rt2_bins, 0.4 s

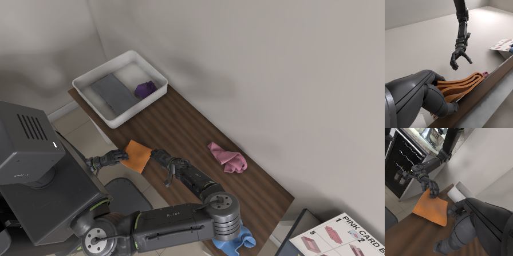R 353 -73 903, -2 21 -98, -9 97 21, 64, tips 13 1 104, 17 78 105, 4 78 105, -10 78 102, -23 78 90. L 256 72 814, 77 -42 -47, -42 22 -88, 22, tips 13 -24 104, 18 -57 105, 3 -59 105, -11 -55 103, -23 -57 92. Base. Camera 188 -304 1828, 40 24 -89, 70 -70 13

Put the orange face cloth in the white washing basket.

0 128 128 128 128 128 128 51 128 128 128 128 128 128 128 128 128 128 128 128 128 128 128 128 128 128 128 128 128 167 128 133 129 128 125 128 128 128 128 128 123 127 128 123 128 128 128 128
